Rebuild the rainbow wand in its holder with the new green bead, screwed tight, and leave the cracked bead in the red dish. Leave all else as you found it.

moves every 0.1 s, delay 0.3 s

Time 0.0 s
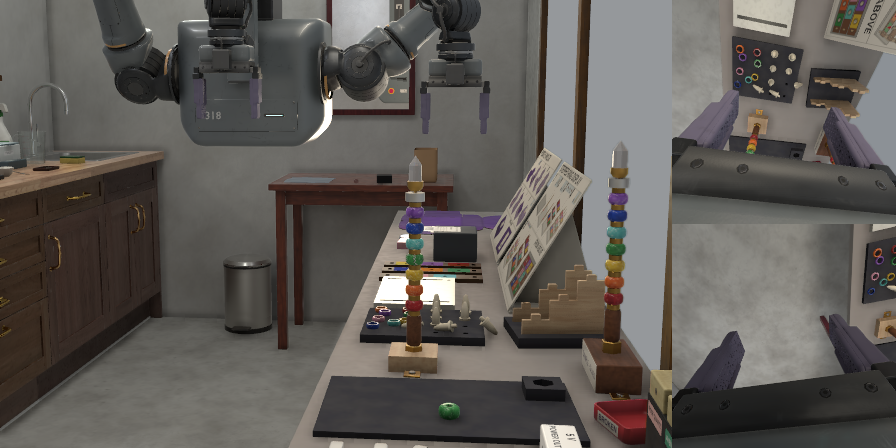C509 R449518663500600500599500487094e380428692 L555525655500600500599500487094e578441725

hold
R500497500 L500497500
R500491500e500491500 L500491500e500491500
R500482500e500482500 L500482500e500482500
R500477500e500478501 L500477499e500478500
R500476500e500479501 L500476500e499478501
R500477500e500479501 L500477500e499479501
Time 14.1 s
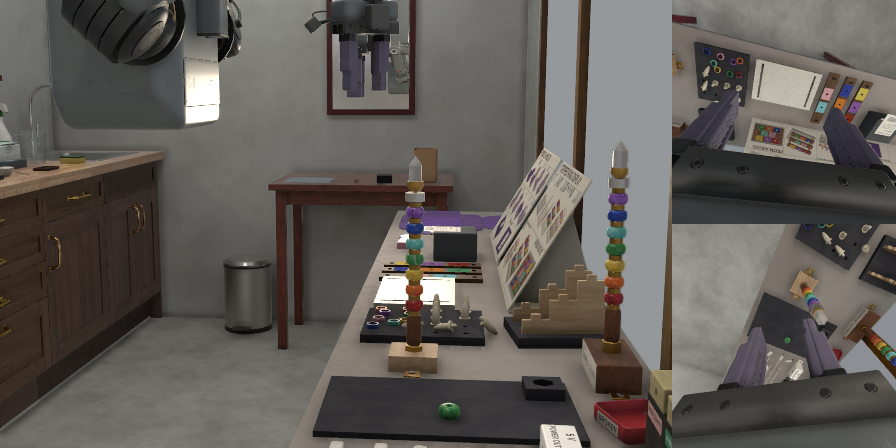C509 R512506590500600500591500542042e491418518 L510509696500600500507500600094e438425716

R506507499500550500500e505505501
R506507499500551500500e501501501
R507506499500551500500e505506501
R507506499500550500500e504505501
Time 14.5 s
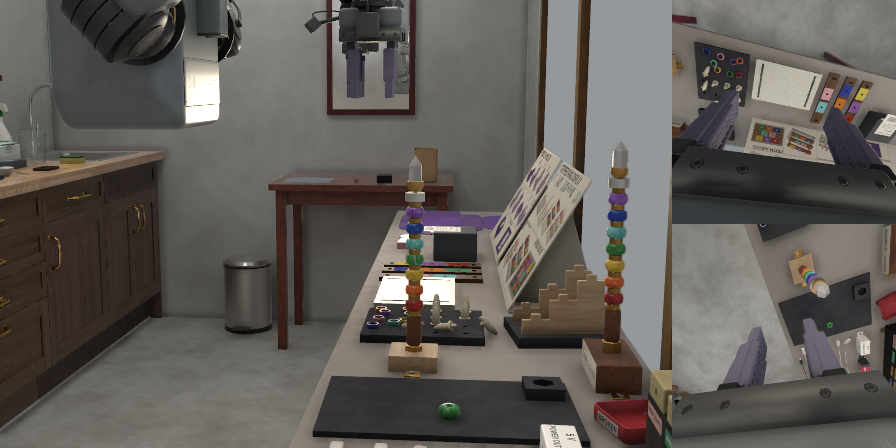C509 R515509589500600500594500467042e496423518 L510509696500600500507500600094e438425716

R507506499500550500500e502502501
R507506499500550500500e505506501
R507507499500551500500e504505501
R507507499500551500500e502503502
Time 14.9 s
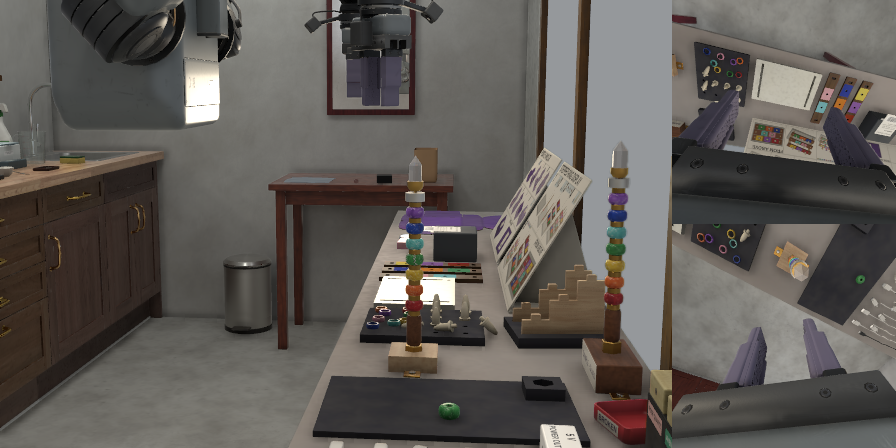C509 R518511589500600500543500410042e497425518 L510509696500600500507500600094e438425716

R507506499500550500500e506507501
R507506499500550500500e505505501
R507506499500551500500e502502502
R506506499500551500500e505507501
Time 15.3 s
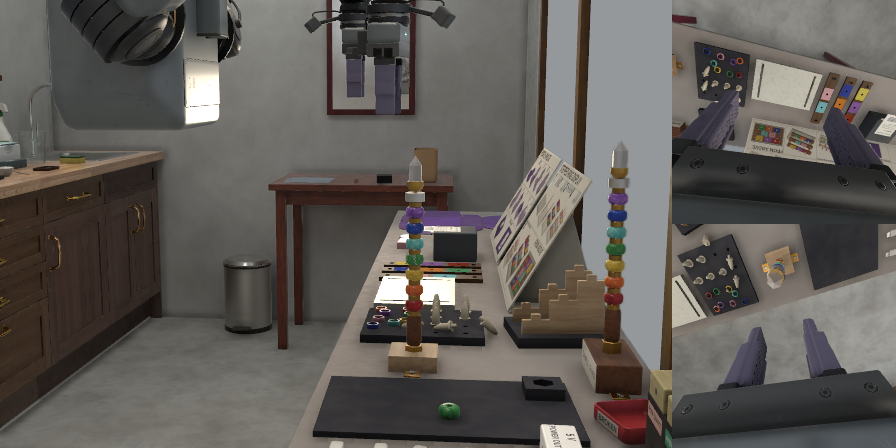C509 R521514588500600500467500405042e499426519 L510509696500600500507500600094e438425716

R507507499500550500500e503504502
R507507499500551500500e502503502
R507506499500551500500e506508500
R507506499500550500500e504505501
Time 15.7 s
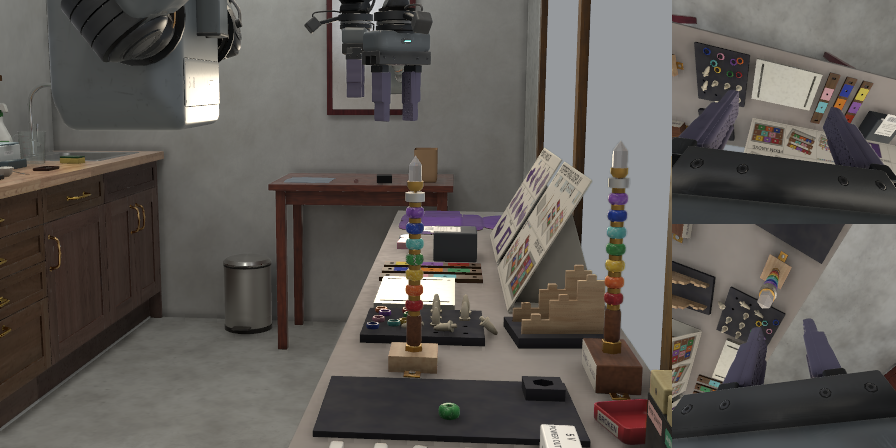C509 R524517588500600500410500456042e501429519 L510509696500600500507500600094e438425716

R507506499500550500500e503503502
R506507499500551500500e504506501
R506507499500550500500e502504502
R506506499500547500500e503505502
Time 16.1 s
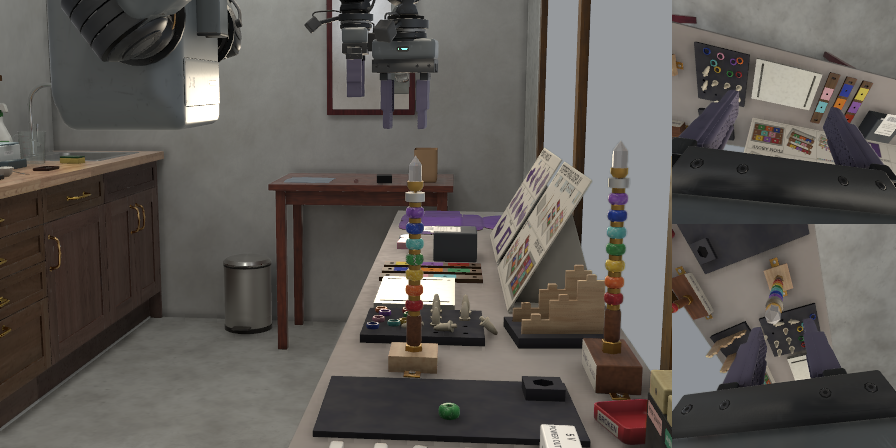C509 R528520588500600500405500532042e502431519 L510508696500600500507500600094e438425716

R506504499500542500500e506508500
R505503500500531500500e505508499
R503503500500519500500
R501501500500508500500
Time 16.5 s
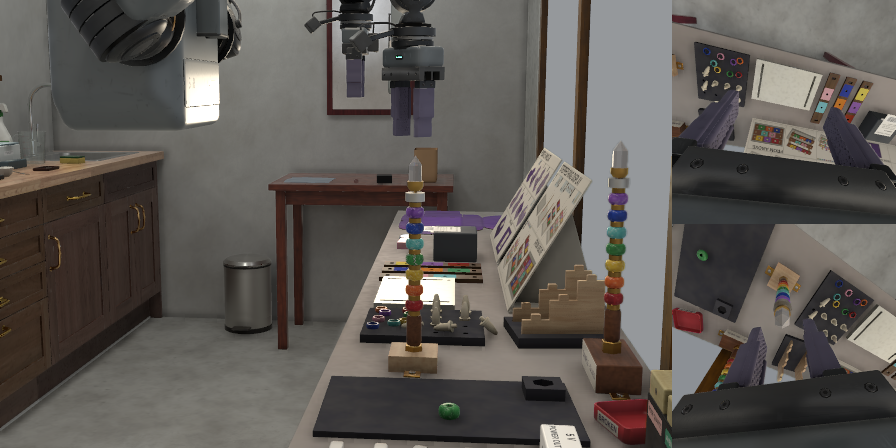C509 R530523587500600500451500587042e504433520 L510508696500600500507500600094e438425716

R500500500500502500500
hold
hold
R500505500
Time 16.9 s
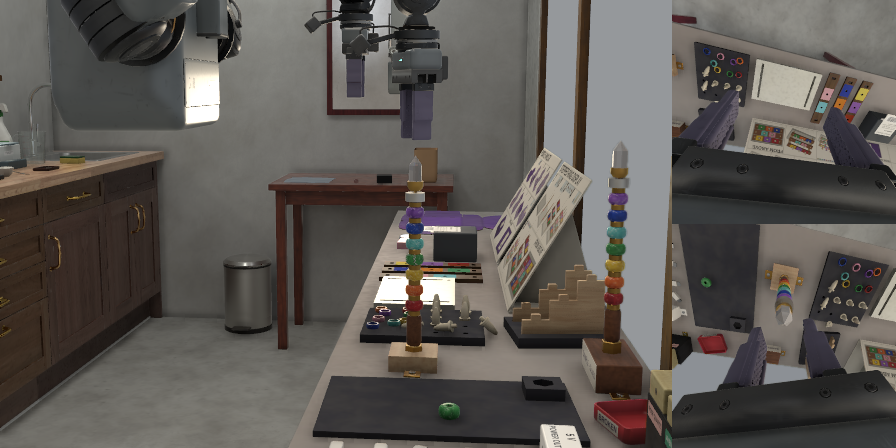C509 R531524587500600500475500597042e505436520 L510509696500600500507500600094e438425716

R500511500
R500520501
R500527500
R500529500
R500525500
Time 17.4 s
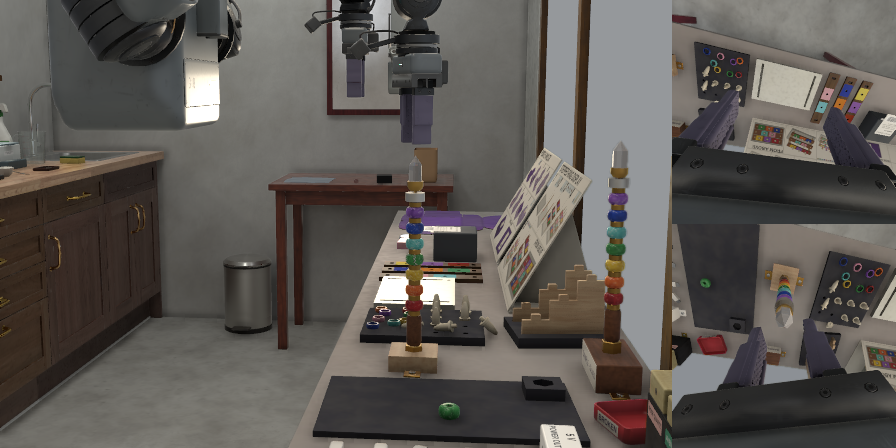C509 R531526587500600500475500597042e506437520 L510509696500600500507500600094e438425716

R500518500e504507501
R500512500
R500505500
hold
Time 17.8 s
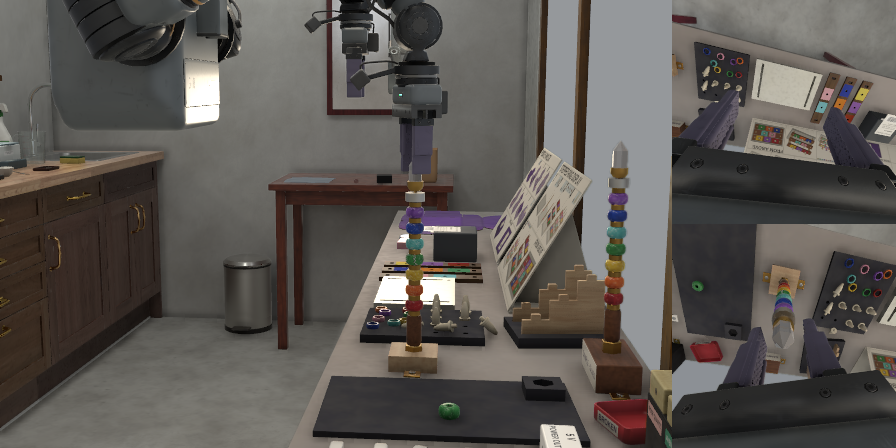C509 R531538587500600500475500597042e510444521 L510509696500600500507500600094e438425716

R500500500
R500500500500500500460
R500500500500500500460
R500500500500500500460
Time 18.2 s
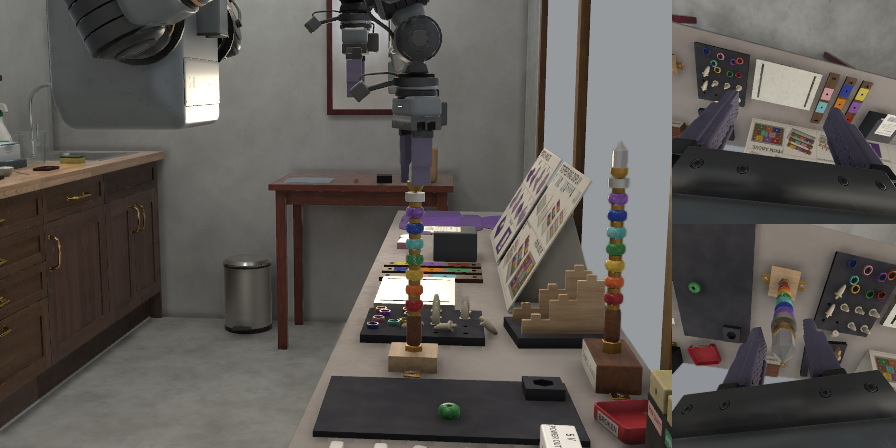C509 R531541587500600500475500597042e511445521 L510509696500600500507500600094e438425716

hold
R500500500500500500474
hold
hold
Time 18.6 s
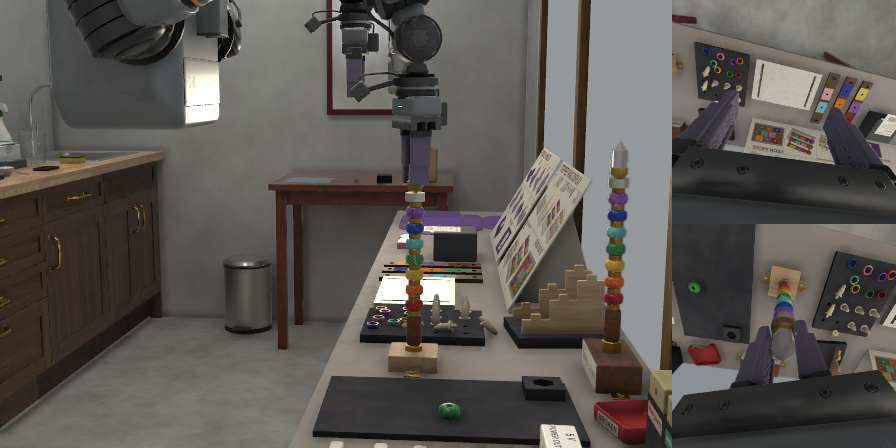C509 R531541587500600500475500597024e511445521 L510509696500600500507500600094e438425716

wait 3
R500500500500483500500
R500500500500464500500
R500500500500454500500e494487504
R500500500500448500500
R500500500500446500500
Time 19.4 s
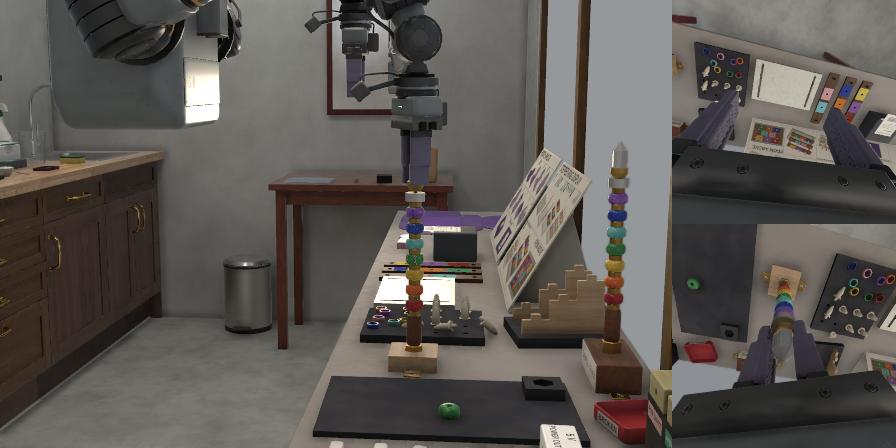C509 R531541587500600500464500593023e510445521 L510509696500600500507500600094e438425716

R500500500500446499500e493486507
R500500500500446499500
R500500500500445500500e492486508
R500500500500445500500
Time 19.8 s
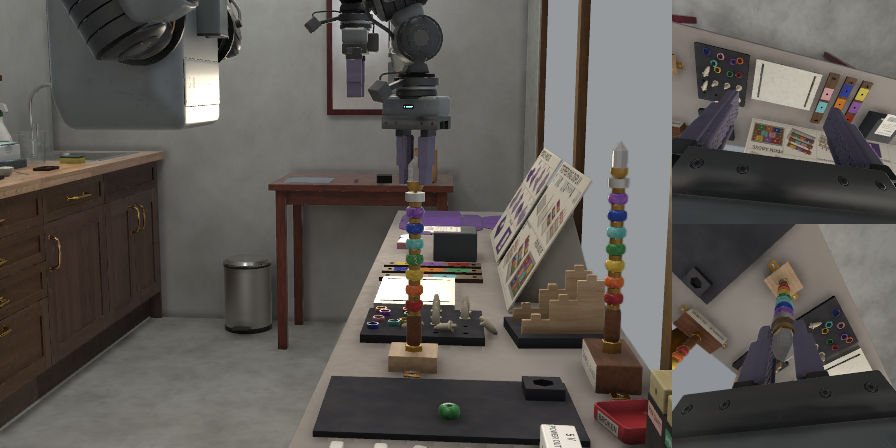C509 R531541587500600500410500543023e508440523 L510509696500600500507500600094e438425716

R500500500500446499500e491486509
R500500500500446499500
R500500500500446500500
R500500500500446500500e490487512
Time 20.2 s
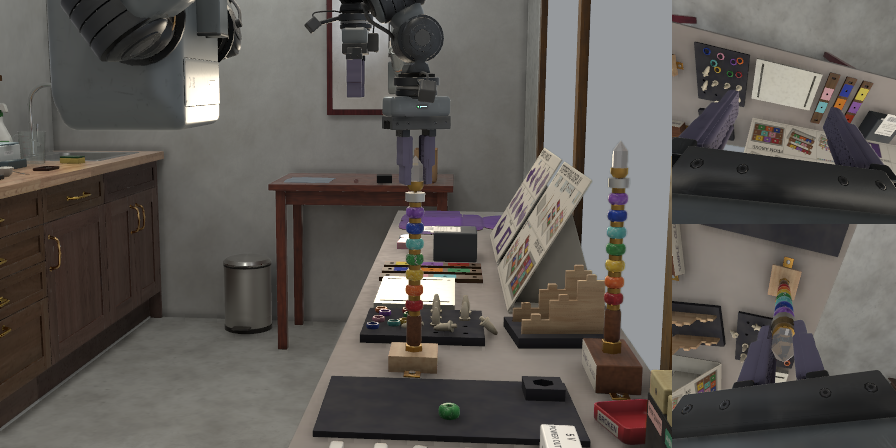C509 R531541587500600500408500462023e505434527 L510509696500600500507500600094e438425716

R500500500500446499500
R500500500500446499500
R500500500500445500500
R500500500500445500500e496496505
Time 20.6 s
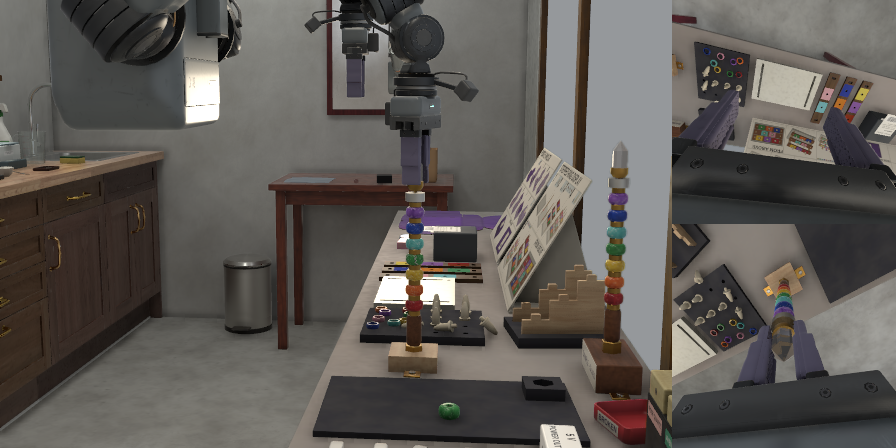C509 R531541587500600500457500410023e500428531 L510509696500600500507500600094e438425716

R500500500500446500500e500501500
R500500500500446500500e500500500
R500500500500446500500e500500501
R500501500500446500500e501500500
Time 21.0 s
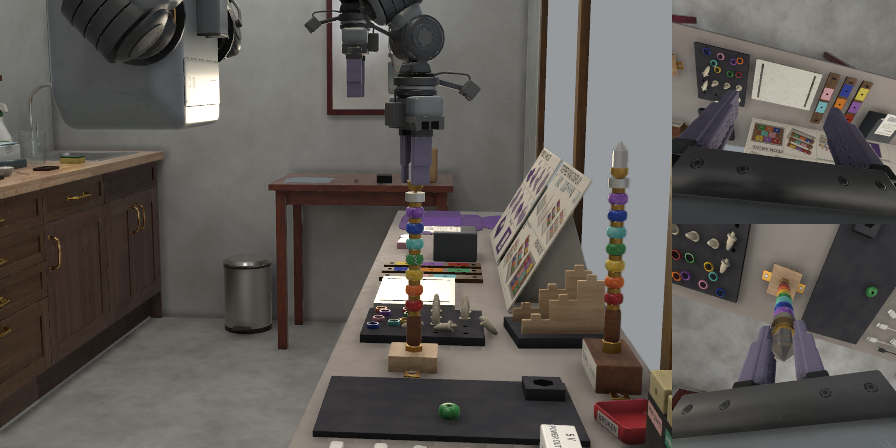C509 R531541587500600500548500412023e497424535 L510509696500600500507500600094e438425716

R500501500500446500500e499499501
R500501500500446500500e500500500
R500501500500445500500e502502498
R500501500500445500500e500500500
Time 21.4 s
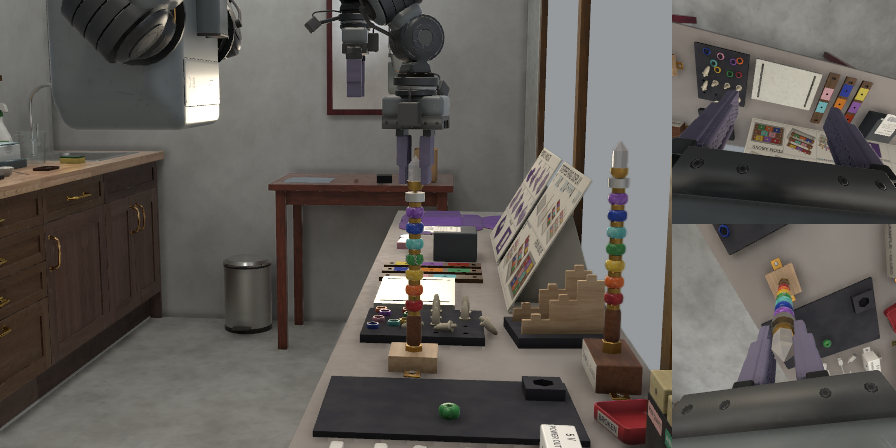C509 R531541587500600500597500476023e497424535 L510508696500600500507500600094e438425716

R500501500500446500500e500501500
R500501500500446500500
R500501500500447500500
R500501500500452500500
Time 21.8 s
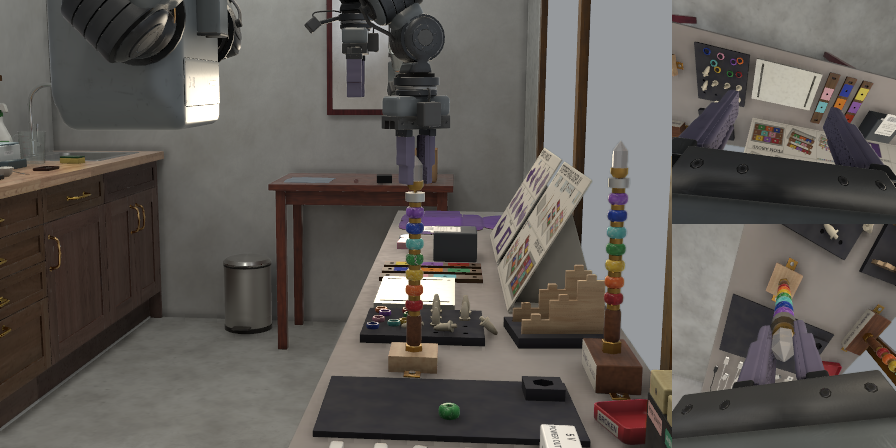C509 R531541587500600500582500557023e497424535 L510509696500600500507500600094e438425716

R500501500500460499500
R500501500500477499500
R500501500500492500500
hold
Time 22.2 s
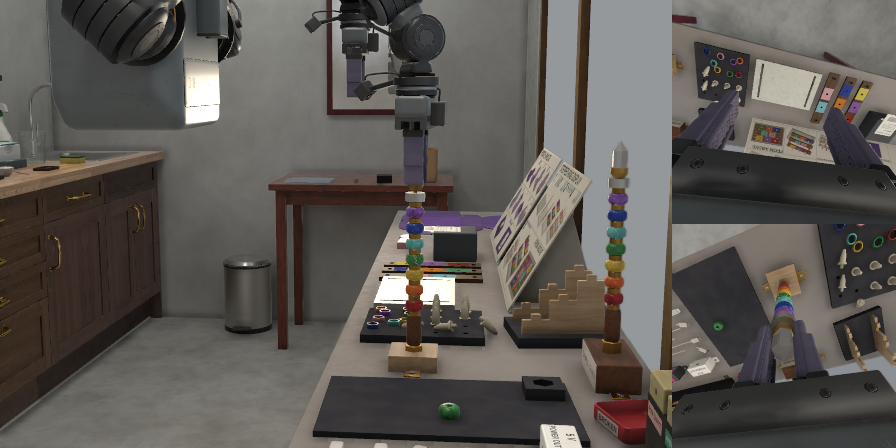C509 R531541587500600500517500599023e494422539 L510509696500600500507500600094e438425716

hold
R500501500500501500510
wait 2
R500501500500500500500
hold
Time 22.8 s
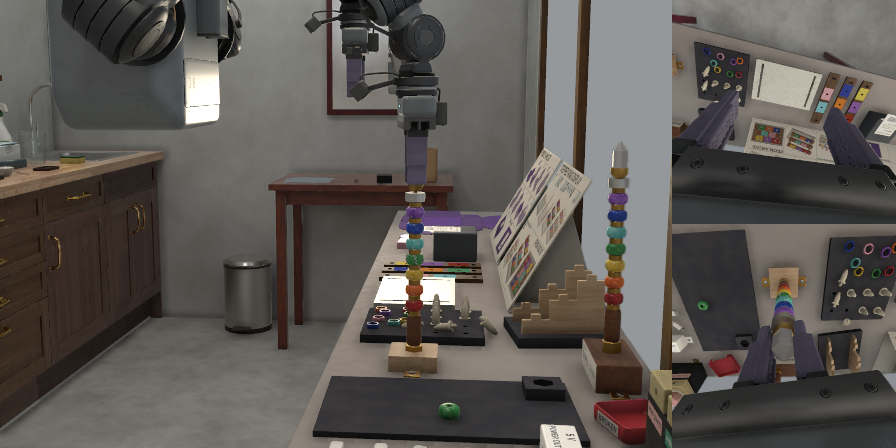C509 R532541587500600500496500600023e493421540 L510509696500600500507500600094e438425716

hold
R500500501500503500500
R500500501500517500500
R500500500500534500500
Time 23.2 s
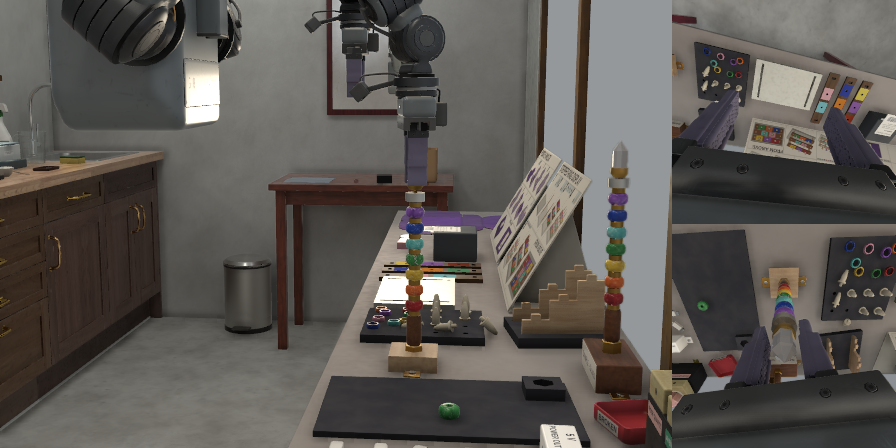C509 R531541587500600500496500600033e493421540 L510509696500600500507500600094e438425716

R500499499500545500500
R500499500500551500500
R500500500500554500500
R500501500500554500500
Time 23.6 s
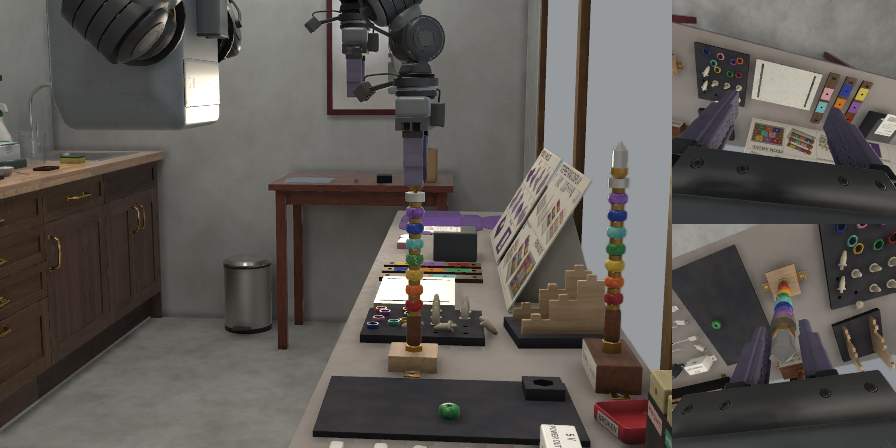C509 R531541587500600500532500595033e495422538 L510509696500600500507500600094e438425716

R500500500500554500500
R500500500500554500500
R500500500500554500500e508510491
R500500500500554500500
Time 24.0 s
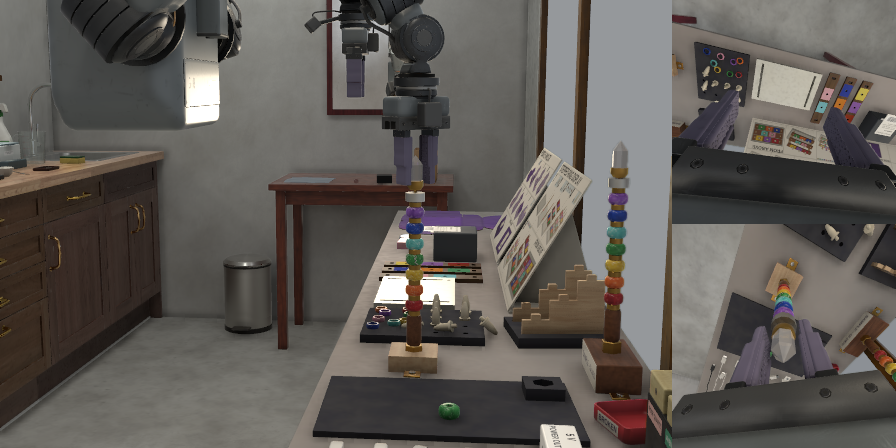C509 R531541587500600500591500541033e500427532 L510509696500600500507500600094e438425716

R500500500500554500500
R500500500500554500500
R500500500500554500500e506511493
R500500500500555500500
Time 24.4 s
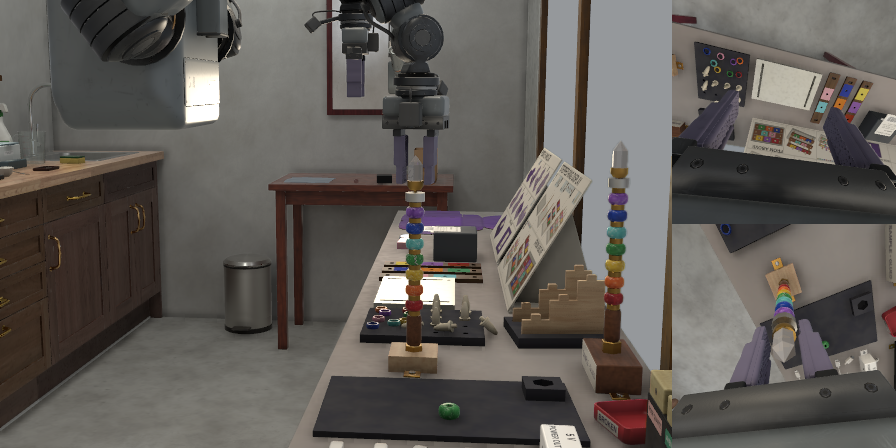C509 R531541587500600500592500460033e504433527 L510508696500600500507500600094e438425716

R500500500500554500500
R500500500500554500500
R500500500500554500500e506512496
R500500500500554500500
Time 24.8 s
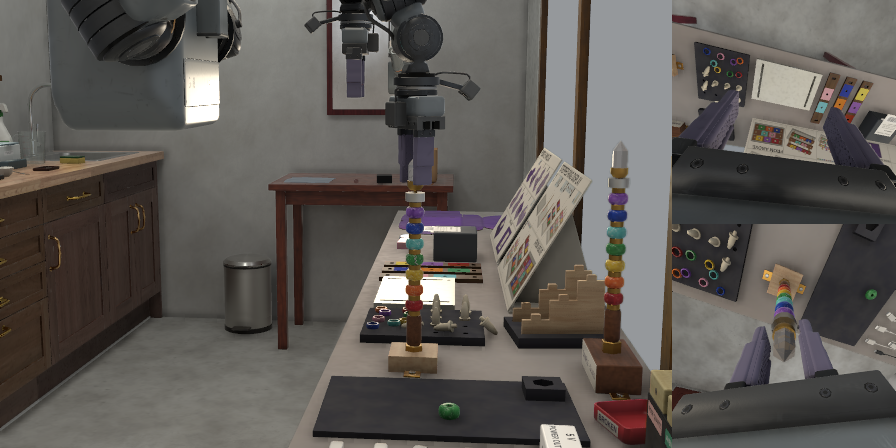C509 R531541587500600500531500405033e507438524 L510509696500600500507500600094e438425716

R500500500500554500500
R499500500500554500500e505513497
R500500500500554500500e501503500
R500500500500554500500e500499501
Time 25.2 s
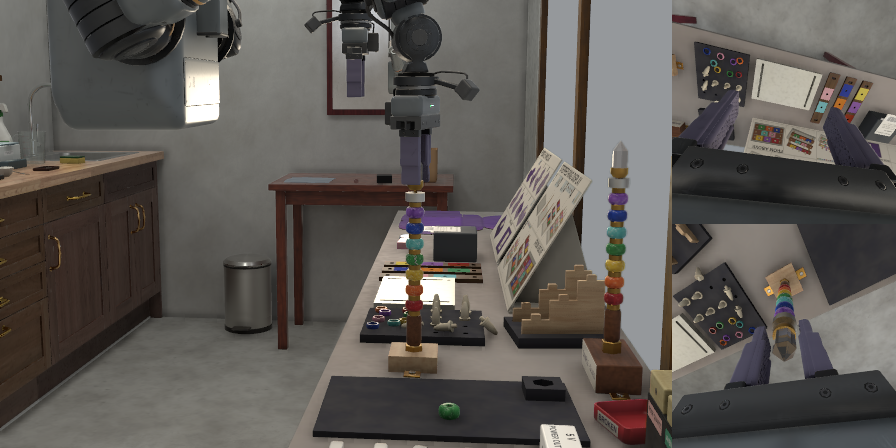C509 R531541587500600500451500413033e510444521 L510508696500600500507500600094e438425716

R500500500500554500500e501502500
R500500500500555501500e499498500
R500500500501555500500e499499500
R500500500500554500500e499498500
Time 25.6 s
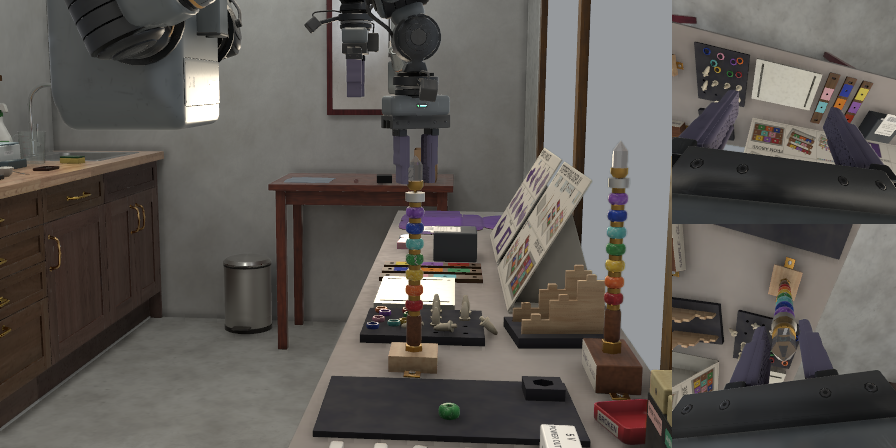C509 R531541587501600500402501478033e511447520 L510508696500600500507500600094e438425716

R500500500500554500500
R500500500500553500500e503508498
R500500500501548500500
R500500500500540500467e499497500
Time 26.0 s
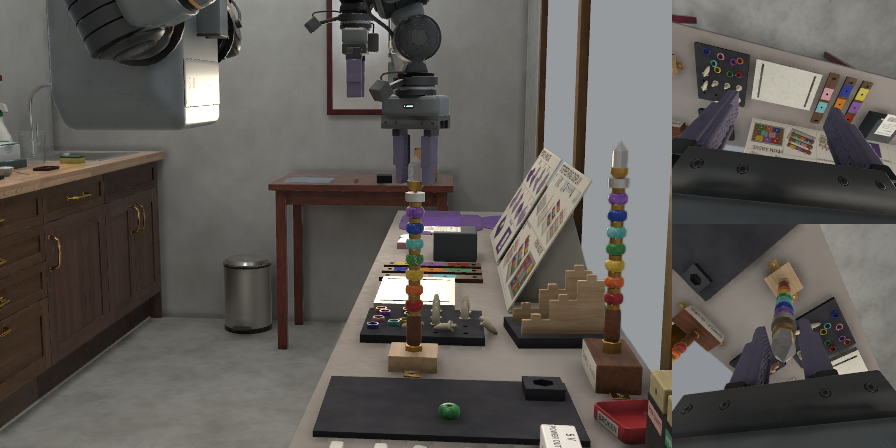C509 R531541587500600500419500558033e511447520 L510509696500600500507500600094e438425716

hold
R500500501500499500500
R500500500500482500500e498494501
R500500500500468500500
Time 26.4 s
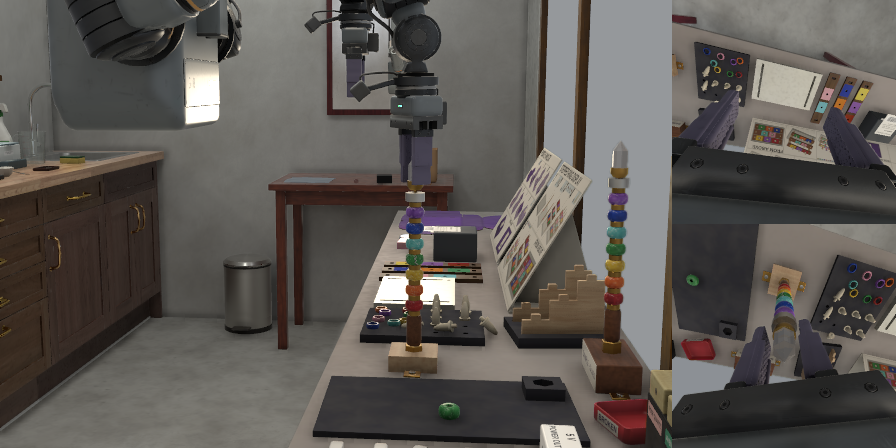C509 R531541587501600500471500596033e512449520 L510508696500600500507500600094e438425716

R500500500500456500500
R500500500500449500500e494487505
R500500500500447500500
R500500500500446500500
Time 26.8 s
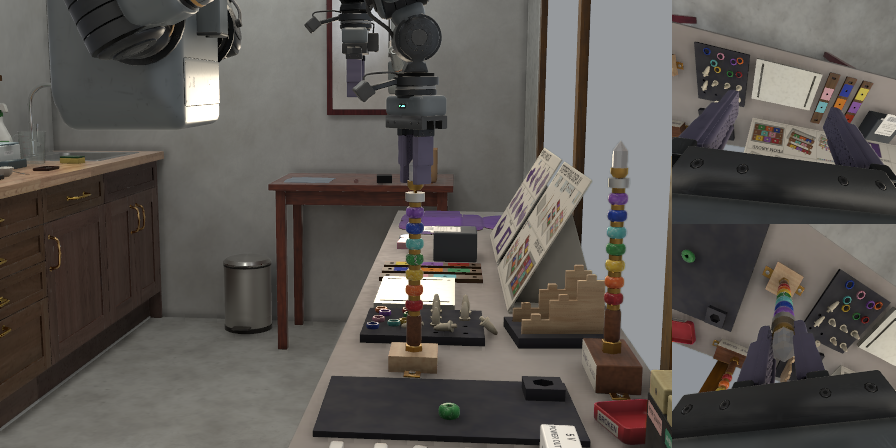C509 R531541587500600500440500580024e511446521 L510509696500600500507500600094e438425716

R500500500500446500500e493485507
R500500500500446500500
R500500500500445499500
R500500500500445499500e492486509
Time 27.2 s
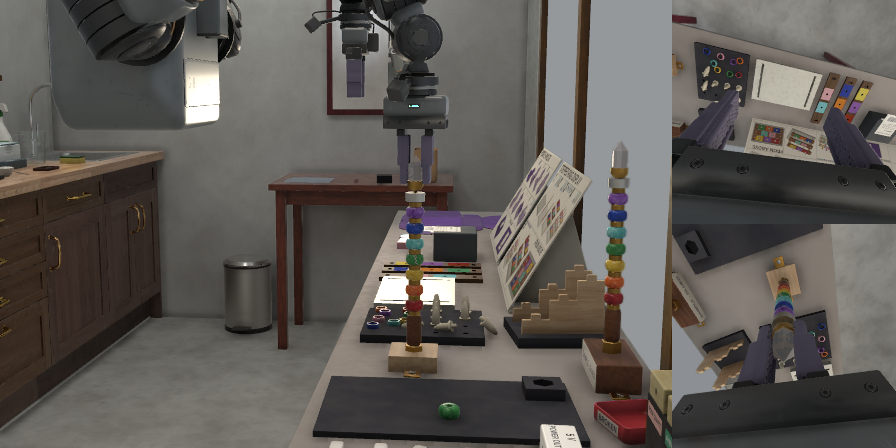C509 R531541587500600500401500510024e509441522 L510509696500600500507500600094e438425716

R500500500500446499500
R500500500500446499500
R500500500500446499500e491487511
R500500500500446499500
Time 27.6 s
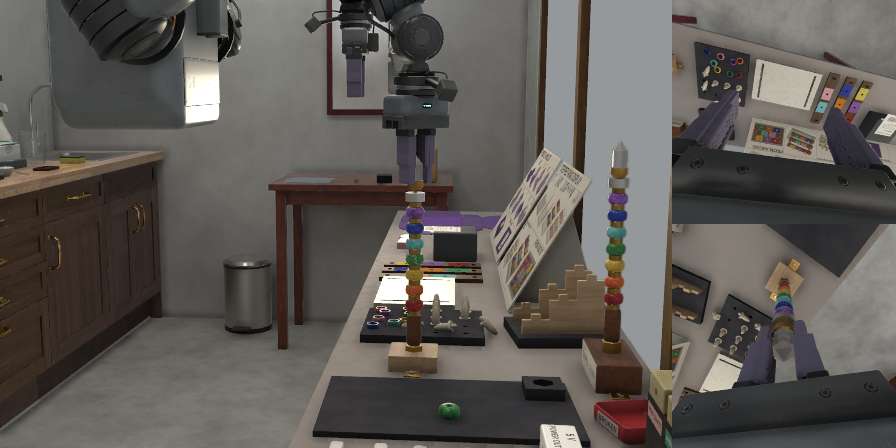C509 R531541587500600500426500433024e505434526 L510508696500600500507500600094e438425716

R500500500500446500500
R500500500500446500500e490488512
R500500500500445499500
R500500500500446499500e493493508
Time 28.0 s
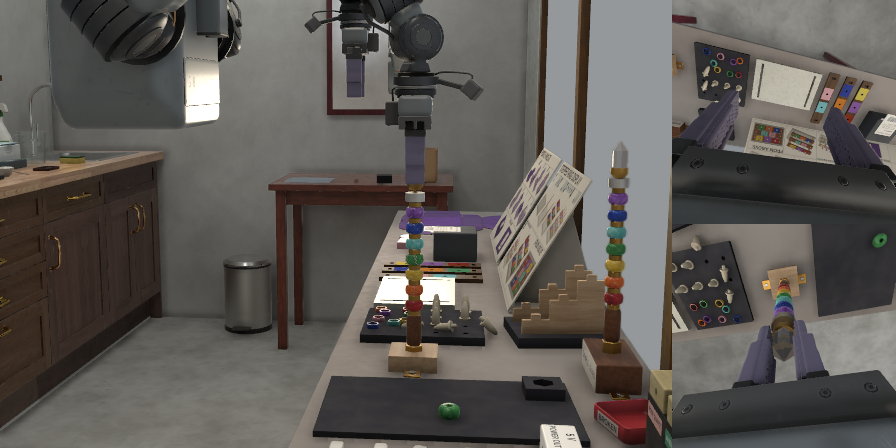C509 R531541587500600500500500400024e501429530 L510509696500600500507500600094e438425716

R500500500500446500500e496497504
R500500500500446500500e499500501
R500500500500446500500e500499501
R500500500500446500500e500500501
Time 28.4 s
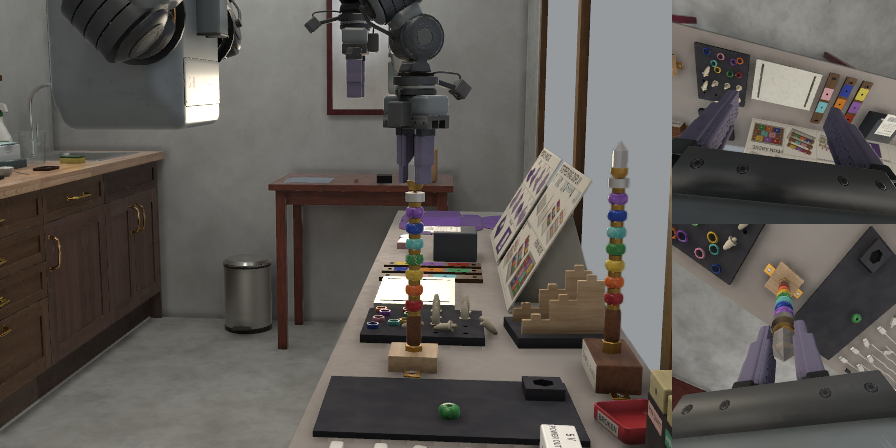C509 R531541587500600500575500433024e497424535 L510509696500600500507500600094e438425716

R500500500500446500500e502502498
R500500500500446500500e501501499
R501500500500445500500e500500501
R500500501500445500500e500500500
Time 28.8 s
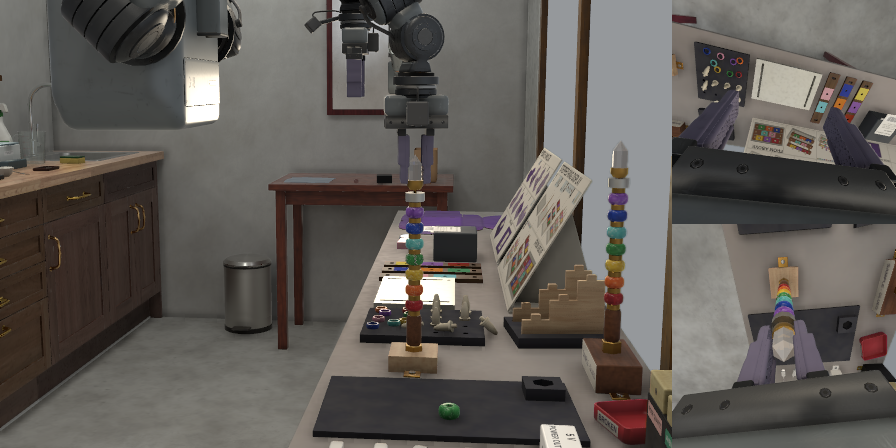C509 R531541587500600500599500511024e497424535 L510509696500600500507500600094e438425716

R500500500500446500500e498499502
R500500500500447500500
R500501500500453500500
R500501500500463500510
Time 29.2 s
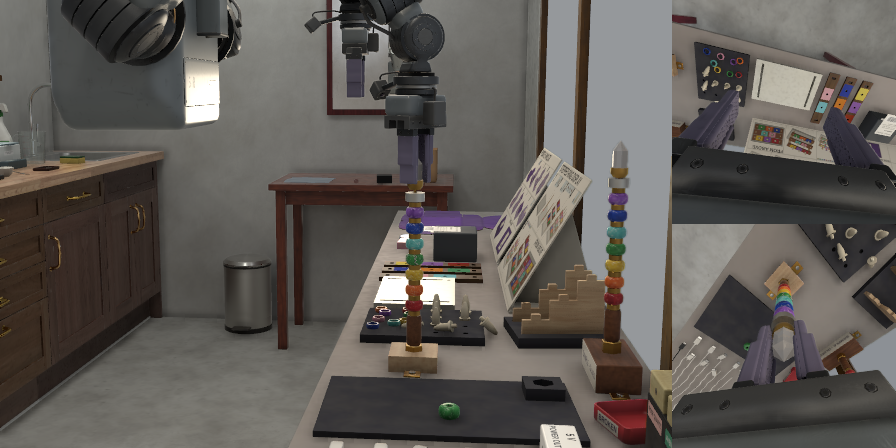C509 R531541587500600500559500581024e497424535 L510509696500600500507500600094e438425716

R500501500500479500500
hold
hold
hold
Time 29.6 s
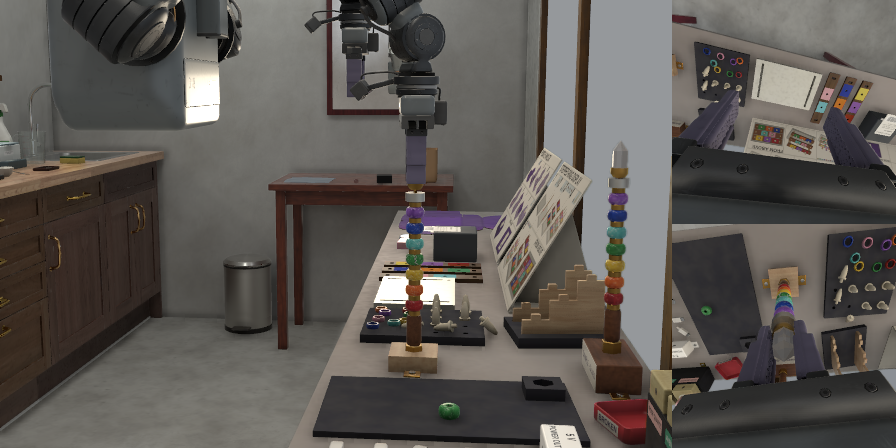C509 R531541587500600500499500600024e494422539 L510508696500600500507500600094e438425716

R500500500
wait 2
R500500500500517500500
R500500500501535499500
R500500500501545499500
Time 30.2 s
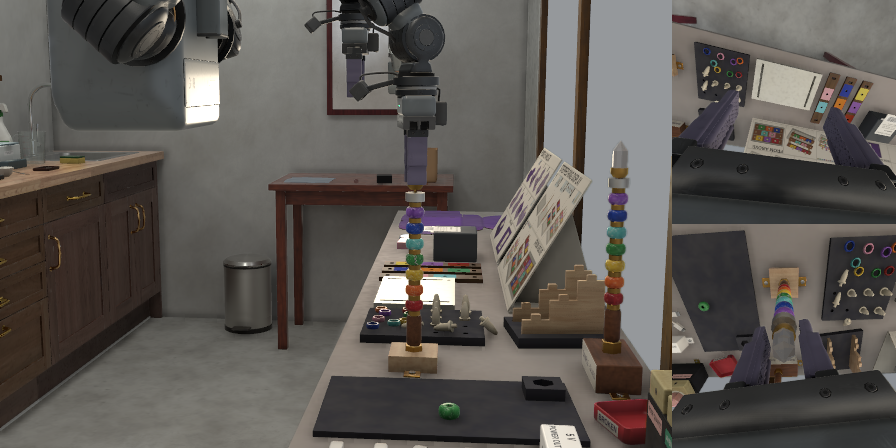C509 R531541587500600500497500600034e494422539 L510509696500600500507500600094e438425716

R500500500500551500500
R500500501500554501500
R500500500500555501500e509510490
R500500500500554500500
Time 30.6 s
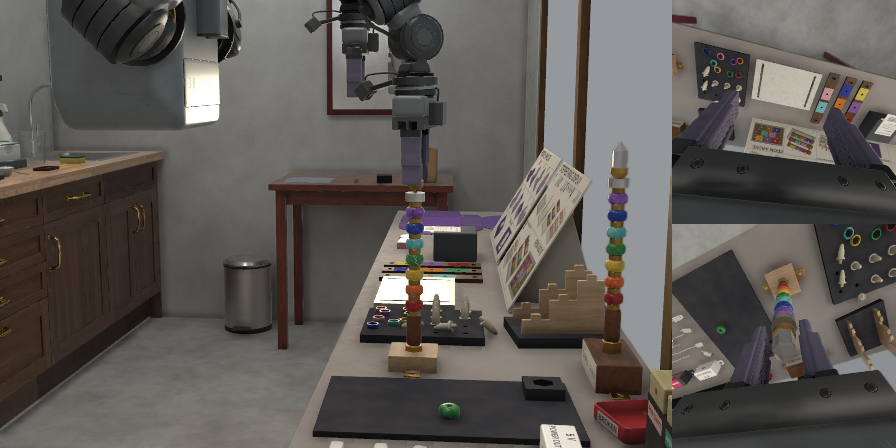C509 R531541587501600500541499591034e497424535 L510509696500600500507500600094e438425716

R500500500500554500500
R500500500500554500500
R500500500500554500500
R500500500500554500500e507511492
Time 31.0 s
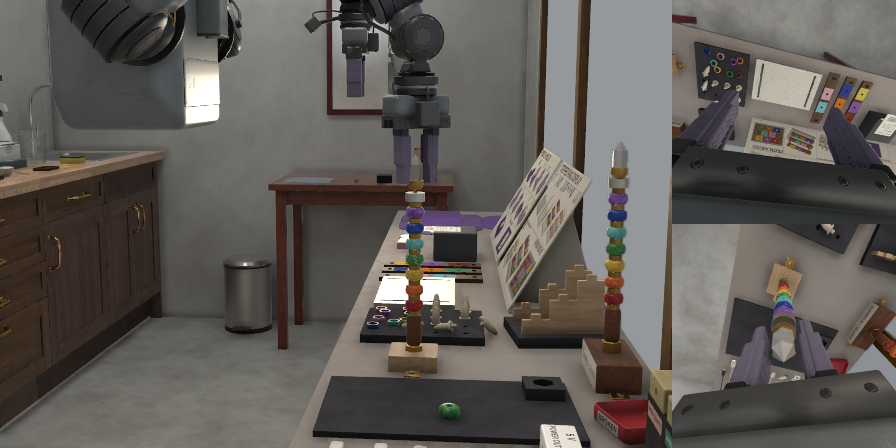C509 R531541587500600500595500531034e501429530 L510508696500600500507500600094e438425716

R500500500500554500500
R500500500500554500500
R500500500500554500500
R500500500500554500500e506511494
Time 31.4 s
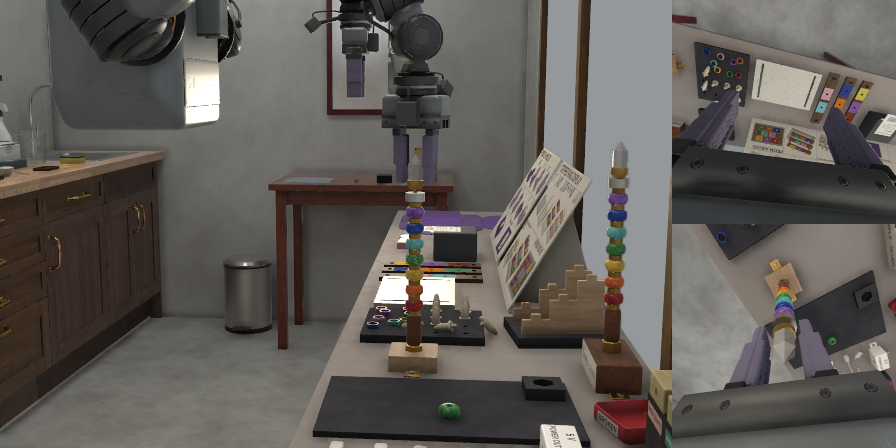C509 R531541587500600500587500450034e505435526 L510509696500600500507500600094e438425716

R500500500500554500500
R500500500500554500500
R500500500500554500500
R500500500500554500500e505512496
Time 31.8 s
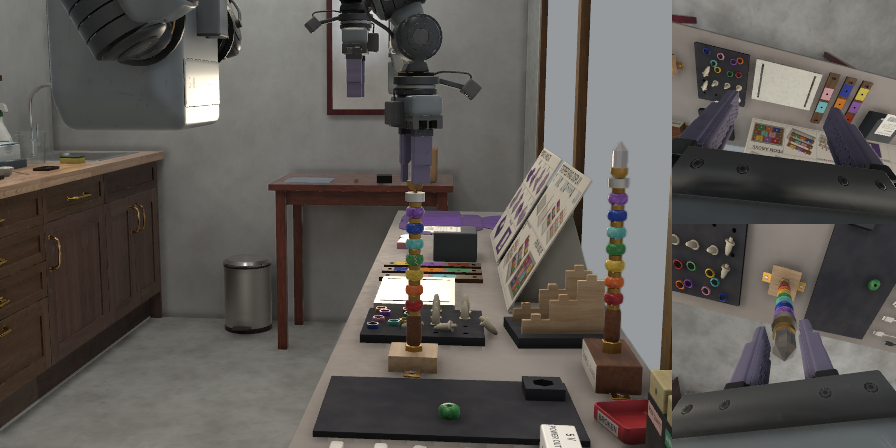C509 R531541587500600500521500402034e508440523 L510508696500600500507500600094e438425716

R500500500500554500500
R500500500500554500500e500501500
R500500500500554500500e499498501
R500500500500554500500e499496501
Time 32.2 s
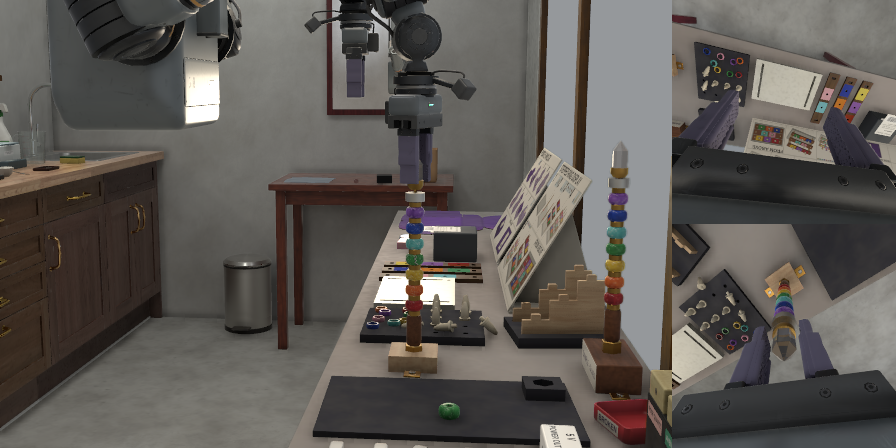C509 R531540587500600500442500419034e511446520 L510509696500600500507500600094e438425716

R500500500501555500500e500499500
R500500500500554500500e500499500
R500500500500554500500e500500500
R500499500500555500500
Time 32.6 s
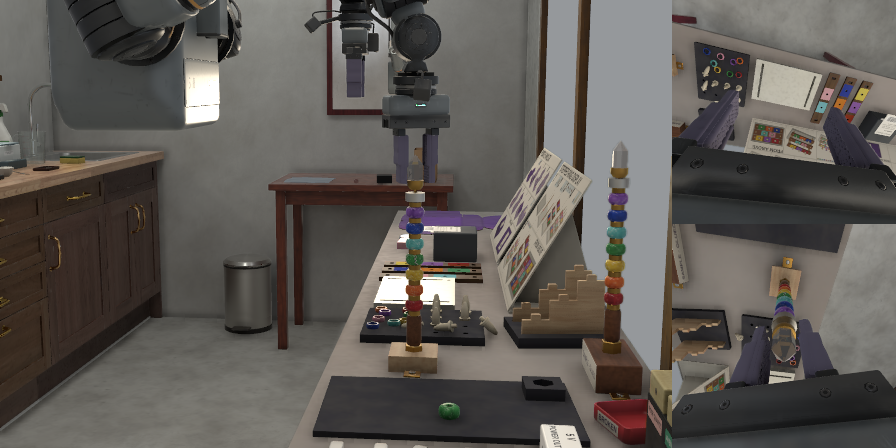C509 R531540587500600500401500489034e511447520 L510508696500600500507500600094e438425716

R499500500501553500500e501503498
R500500500501548500500e499498500
R500500500500540501466
hold
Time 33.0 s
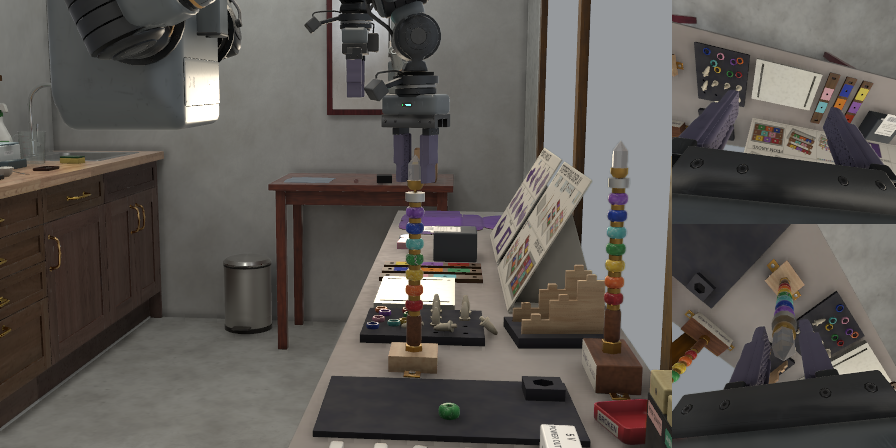C509 R531540587501600500425501566034e512448520 L510509696500600500507500600094e438425716

R500500500500499500500
R500500499500481499500e497493501
R500500500500468500500
R500500500500457500500
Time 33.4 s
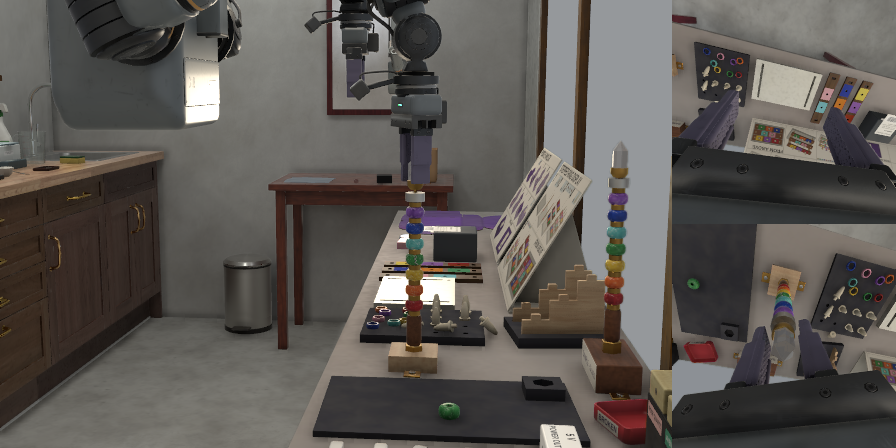C509 R531540588500600500471500596027e512449520 L510509696500600500507500600094e438425716

R500500500500449500500e495487505
R500500500500446500500
R500500500500446499500
R500500500500446499500e493486507
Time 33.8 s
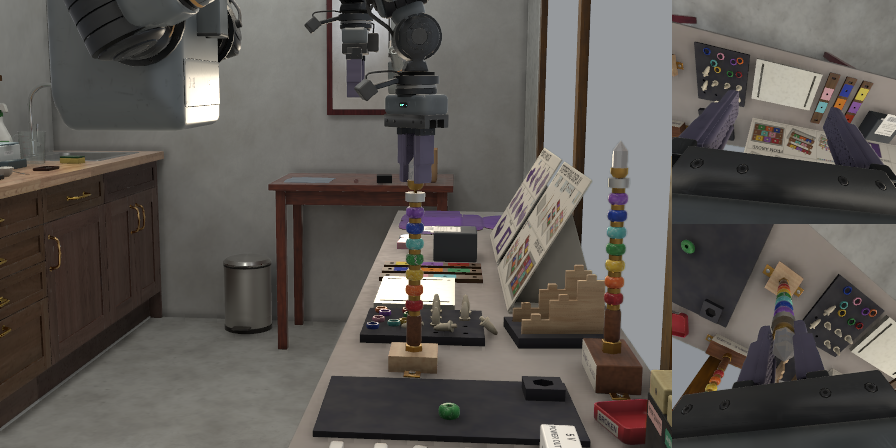C509 R531540587500600500432500574023e511446520 L510509696500600500507500600094e438425716

R500500500500445499500
R500500500500445499500
R500500500499446499500e492486510
R500500501500446499500
